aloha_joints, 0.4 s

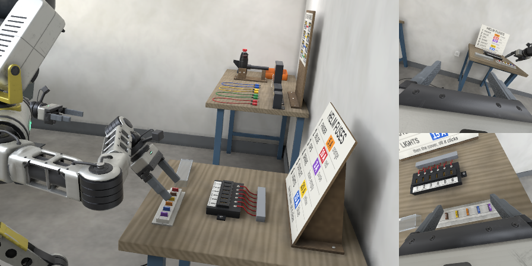R joints 88 47 -82 126 -133 105 96, 477 -218 76, 64 -32 -70, -45 -89 0, 110. L joints -28 17 79 128 118 -81 136, 253 411 105, 89 -45 -7, -44 -89 8, 110. Torso joints 221. Base. Camera 172 -1259 572, 33 90 -30, 95 -32 7
[-0.487, 0.288, 1.373, 2.238, 2.064, -1.407, 2.379, 1.00, 1.529, 0.824, -1.424, 2.192, -2.329, 1.836, 1.679, 1.00, 0.221, 0.000, 0.000, 0.000]

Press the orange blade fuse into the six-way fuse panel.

[-0.487, 0.286, 1.372, 2.237, 2.063, -1.407, 2.378, 1.00, 1.522, 0.825, -1.430, 2.193, -2.337, 1.831, 1.683, 0.64, 0.221, 0.000, 0.000, 0.000]
